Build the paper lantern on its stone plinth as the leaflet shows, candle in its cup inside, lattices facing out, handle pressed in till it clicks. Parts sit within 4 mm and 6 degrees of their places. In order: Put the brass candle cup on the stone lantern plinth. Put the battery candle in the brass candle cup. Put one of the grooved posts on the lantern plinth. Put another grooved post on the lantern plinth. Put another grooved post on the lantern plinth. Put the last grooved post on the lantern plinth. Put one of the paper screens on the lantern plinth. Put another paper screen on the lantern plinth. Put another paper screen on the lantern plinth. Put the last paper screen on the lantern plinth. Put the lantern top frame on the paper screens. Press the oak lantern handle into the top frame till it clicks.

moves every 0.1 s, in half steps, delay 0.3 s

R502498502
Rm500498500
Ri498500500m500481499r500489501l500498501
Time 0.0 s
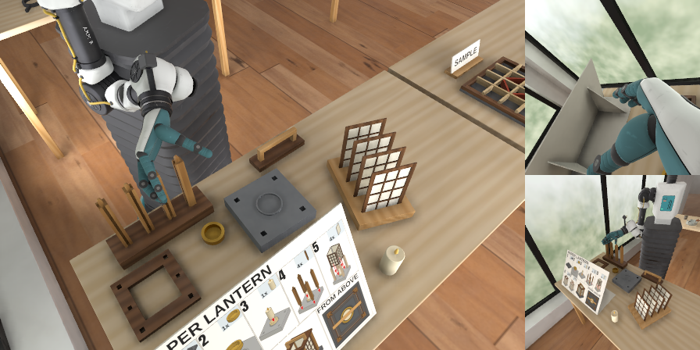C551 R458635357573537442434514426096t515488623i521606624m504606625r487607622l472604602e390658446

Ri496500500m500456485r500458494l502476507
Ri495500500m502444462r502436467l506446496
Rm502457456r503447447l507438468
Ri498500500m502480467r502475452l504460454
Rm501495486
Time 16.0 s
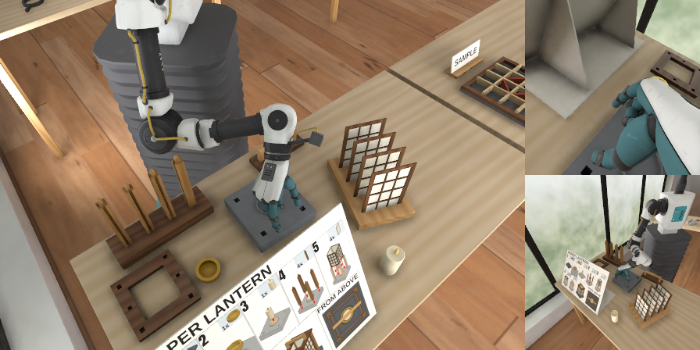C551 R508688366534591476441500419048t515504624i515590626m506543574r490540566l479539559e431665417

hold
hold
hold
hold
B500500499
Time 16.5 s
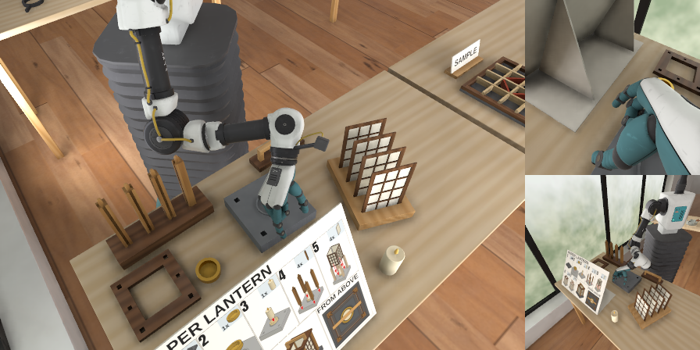C551 R511687362535589471437500422047t515504625i515590626m506543574r490540566l479539559e435664416

B498501490
B496503473
B493506455
R495494505500500498500 B492507442
B490508436
B491508436
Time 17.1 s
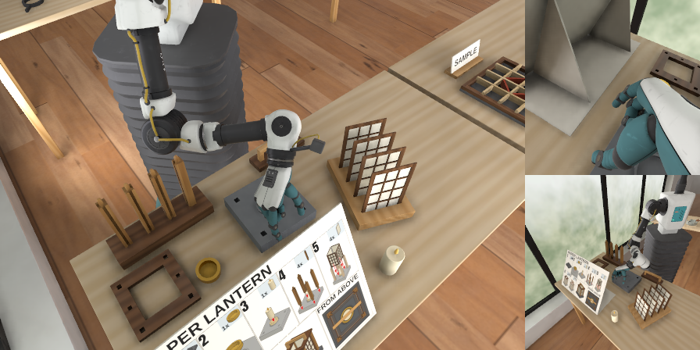C551 R506688360534589470435500424047t515504625i515590626m506543574r490540566l479539559e431664416

B492507445
R502498500 B494504460
Ri500499500 B497502478
hold
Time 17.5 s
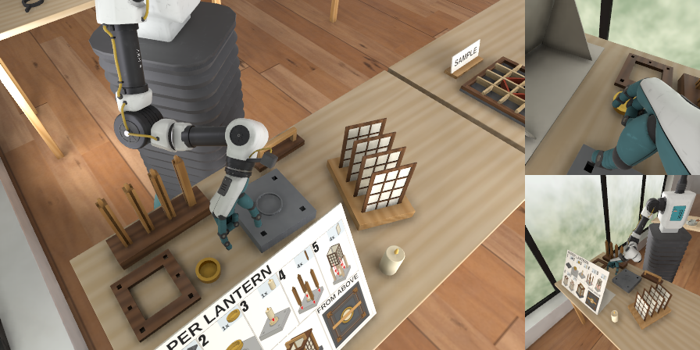C551 R478687354529589465422500437047t515505625i515590626m506543574r490540566l479539559e414664422

hold
hold
hold
hold
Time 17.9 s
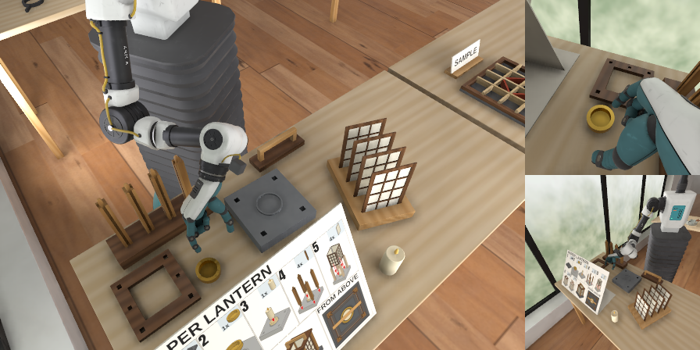C551 R465687352526589462418500443047t515505625i515589626m506543574r490540566l479539559e407664424

hold
hold
hold
R497504495495506497500
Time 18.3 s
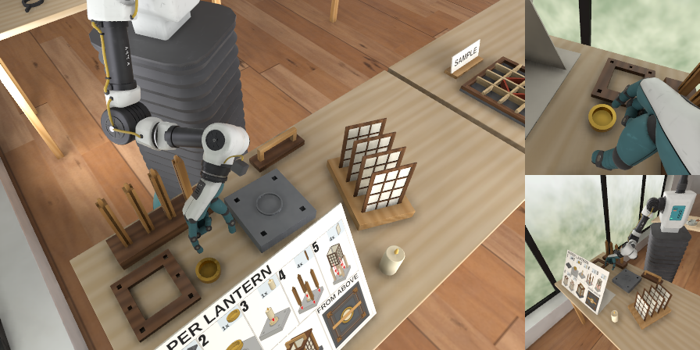C551 R466688352526589462418500443047t515505625i515589626m506543574r490540566l479539559e407664424

R491510488490510494500
R483518481486518491500
R480520476481520490500
R478518476479522488500
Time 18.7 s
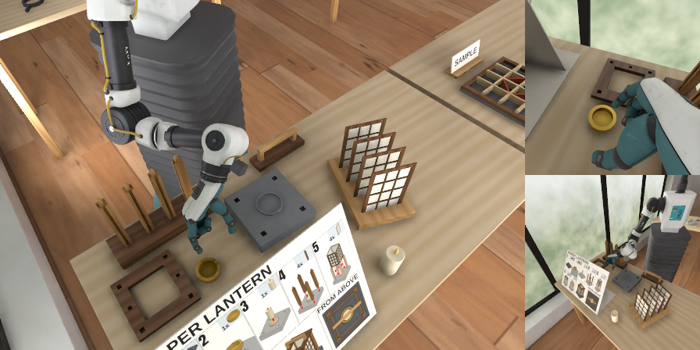C551 R465688351526588460417500445047t515505625i515589626m506543574r490540566l479539559e407664424

R477514479481518490500
R480514484486514493500
R485518487491508496500
R493514495
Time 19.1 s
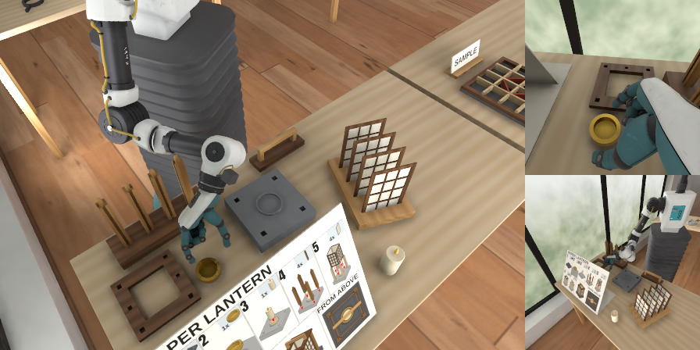C551 R462692346526580447410500456047t515505625i515589626m506543574r490540566l479539559e406665425

hold
R500498502498500500500
hold
hold
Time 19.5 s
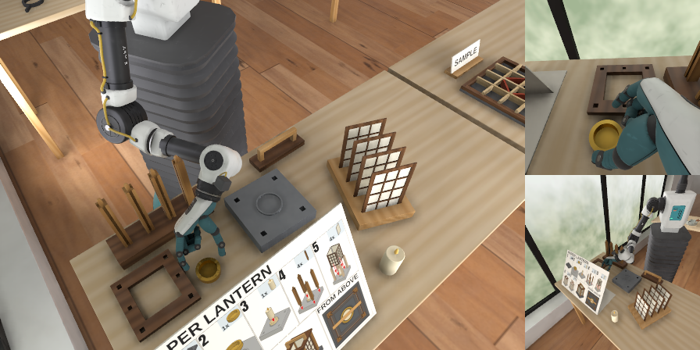C551 R459695343525577441408500461047t515505625i515589626m506543574r490540566l479539559e404665426

hold
R502516498
R505536495
R505546495
R505536495
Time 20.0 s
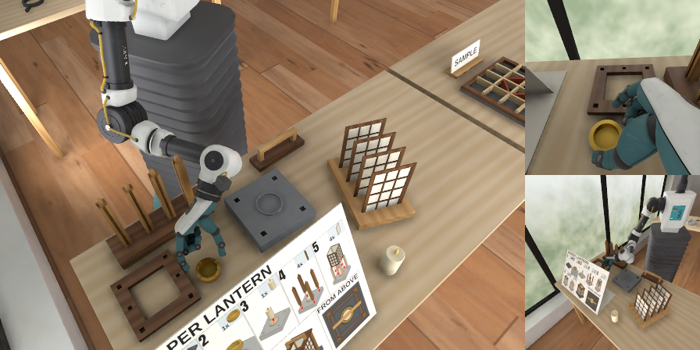C551 R459695343525576441408500461047t515505625i515589626m506543574r490540566l479539559e404665426

R503522497
hold
hold
hold
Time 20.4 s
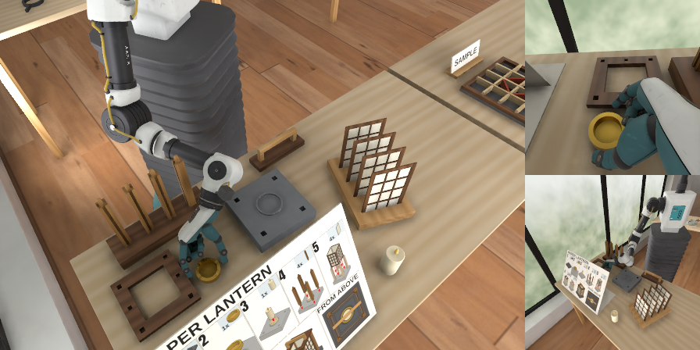C551 R459703342525577441408500461047t515505625i515589626m506543574r490540566l479539559e407666428

hold
R498498502t500504500i500496500
R500500502
Rt500504500i500496500
Rt500504500i500496500
Ri500495500
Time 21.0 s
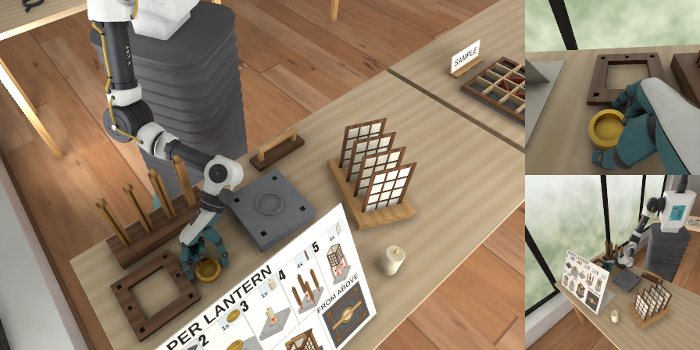C551 R460704342525576441408500461046t515505624i515588626m506543574r490540566l479539559e407666428

Rt500503500
Rt500504500i500495500
Rt500499500i500501500
Rt500504500i500495500m500500499
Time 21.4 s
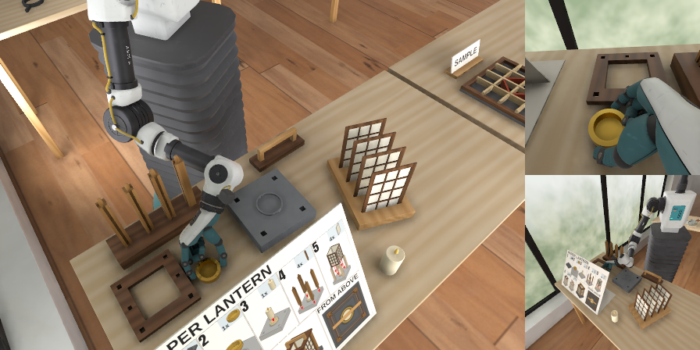C551 R460705342525576441408500461038t515510625i515582626m506543574r490540566l479539559e407666428

Rt501510499i501490499m500500497r500500497l500500498
Rt501515499i501485498
R500486502m500500497r500500497l501500497
R503468505t501516498i501484498m500500497r500500497
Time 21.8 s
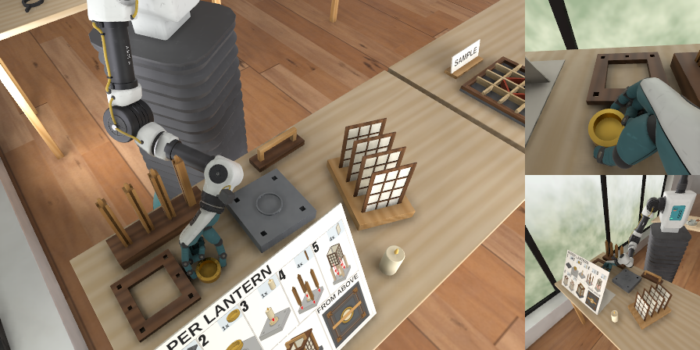C551 R460705342525576441408500461036t515511625i515581626m506543574r490540566l479539559e407666428

R513448513500494500500m500500497r500500497l501501498
R529440528502486500500m500500497r500500497l500500498
R540438540500480500500t501515498m500500497r500500497l500500498
R547442547500478500500
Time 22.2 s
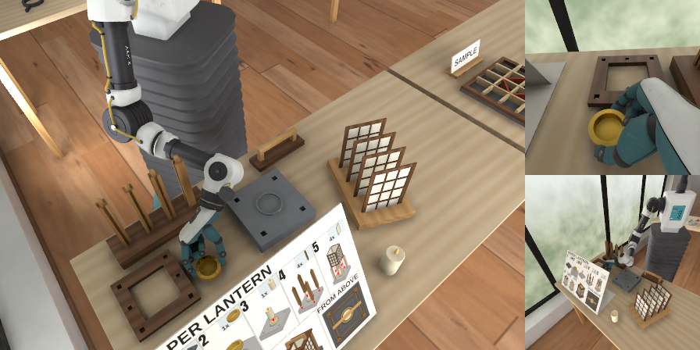C551 R460701342525577441408500460034t515512624i515579625m506544570r490540562l479539556e407666427

R542450542500480500500m500500497r500501497l500501498
R534460533500482500500
R519472520m500500497l500501498
R508486510500494500500
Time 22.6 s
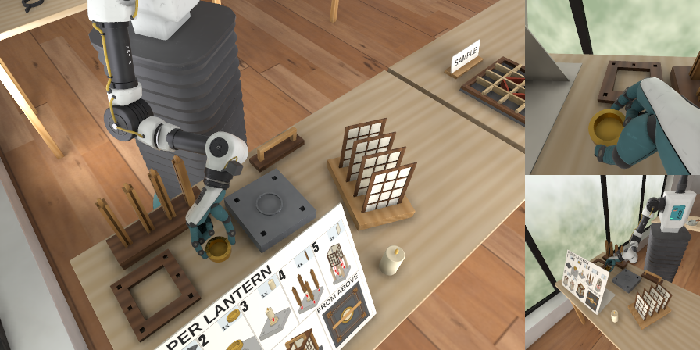C551 R468690350533577445414500449034t515513624i515579625m506544567r490540559l479540554e407667430

Rm500501498r499501499l500501499
hold
hold
Rr500502499 B500500501
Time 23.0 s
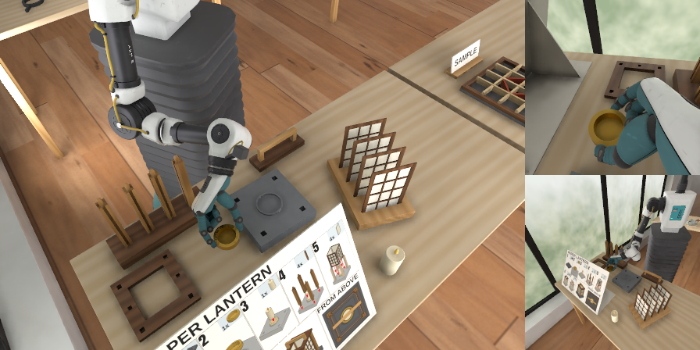C551 R472686353536577448418500443034t515513624i515579625m506544564r490541557l479541552e408668432

B502499510
B504497527
B507495545
B509494559
B510493565
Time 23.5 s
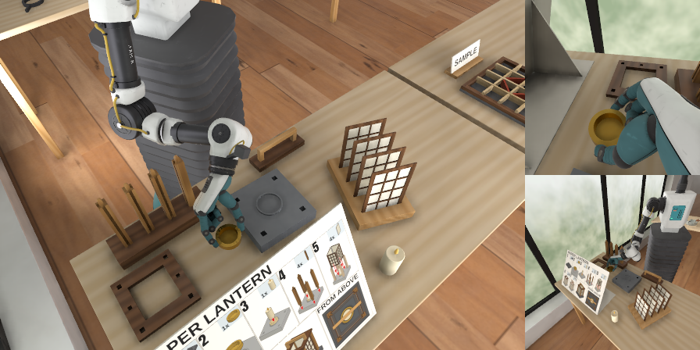C551 R474686354538577448419500442034t515513624i515579625m506545563r490543556l478542551e409668432

B510493565
B508494556
B506496543
B503498524
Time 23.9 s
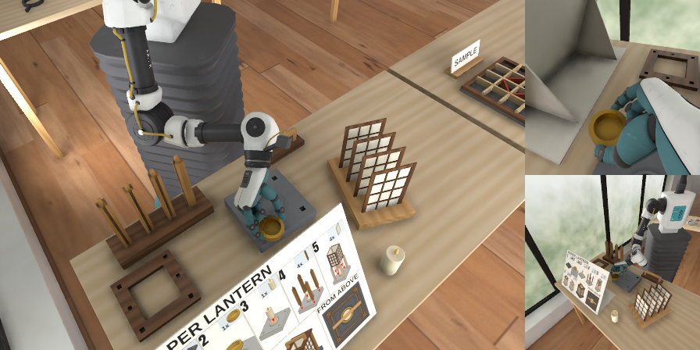C551 R501686359545577455430500429035t515513624i515579625m506545563r490543556l478542551e422668426

hold
hold
hold
hold
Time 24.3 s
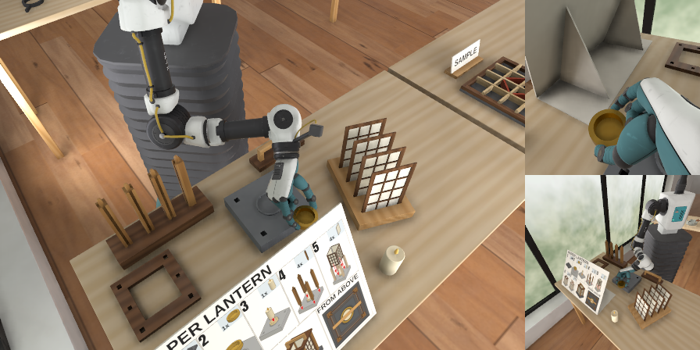C551 R517686365550577460437500422035t515512624i515579625m506545563r490543556l478542551e433668424

hold
hold
hold
hold
